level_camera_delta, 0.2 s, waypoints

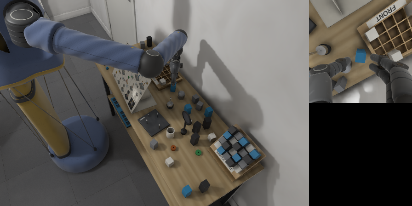R 134 1181 1109, 0 100 1, 12 -1 99, 52, tips 0 -38 176, 15 36 178, -15 36 178. Base. Camera 1296, 0 79 61, 100 0 0

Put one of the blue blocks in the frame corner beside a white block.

R503522498500500500497t500503500i500497500m500497500 B500499500
